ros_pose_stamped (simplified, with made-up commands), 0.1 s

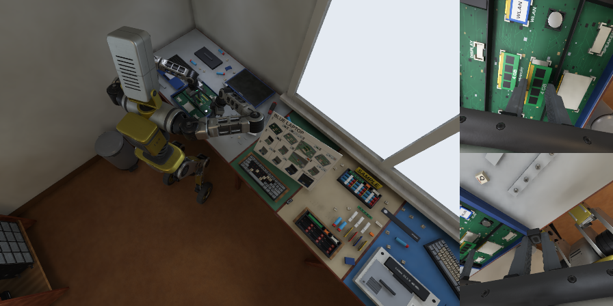R 300 -157 127, -28 34 -90, -77 -63 0, 16. L 412 40 54, 0 0 -100, -94 34 0, 29. Base. Camera -311 -647 1268, 35 22 -91, 48 -88 -2
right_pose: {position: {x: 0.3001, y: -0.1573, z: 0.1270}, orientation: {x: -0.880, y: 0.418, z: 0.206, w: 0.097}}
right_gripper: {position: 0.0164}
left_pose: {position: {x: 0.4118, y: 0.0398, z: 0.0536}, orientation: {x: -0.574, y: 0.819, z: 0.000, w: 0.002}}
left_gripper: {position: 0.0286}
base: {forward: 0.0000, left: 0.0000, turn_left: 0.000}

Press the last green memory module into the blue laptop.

right_pose: {position: {x: 0.3007, y: -0.1573, z: 0.1146}, orientation: {x: -0.804, y: 0.535, z: 0.216, w: 0.146}}
right_gripper: {position: 0.0000}
left_gripper: {position: 0.0003}
base: {forward: -0.0001, left: 0.0000, turn_left: 0.000}
